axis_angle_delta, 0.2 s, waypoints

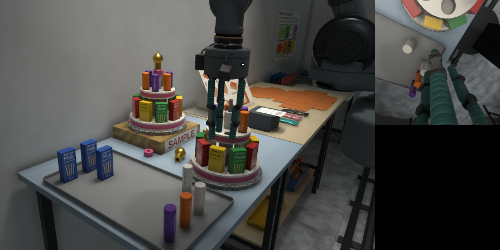R 416 119 189, 0 -1 -100, -36 -93 1, 42. Base. Camera 113 723 447, 52 -78 -34, -82 -57 4

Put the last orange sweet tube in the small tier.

position: -0.1 4.7 -1.9; rotation: 0.05 -0.06 -1.00 6.2
base: 0.0 0.0 0.0
